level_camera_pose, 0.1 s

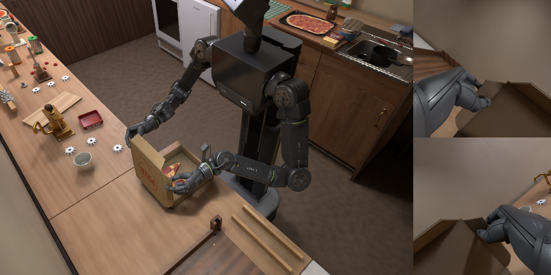R -280 777 696, -3 18 -98, -100 -7 2, 0, tips 13 40 102, 14 49 104, 5 38 53, -9 36 47, -18 35 43. L -131 781 528, -98 18 4, 5 6 100, 6, tips 12 -26 104, 13 -53 105, 5 -37 57, -9 -35 51, -19 -33 46. Base. Camera 970, 0 73 69, 100 1 0
R430694424497518402400493502000t500500500i500500500m500500500r500500500l500500500 L467695382402518504505506600006t500500500i500500500m500500500r500500500l500500500 B500500500

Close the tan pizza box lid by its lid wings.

R430695424497518402400493502000t505524485i507469479r500499500 L468695382402518505506506600006t500499500m500499503r500501503l501501503
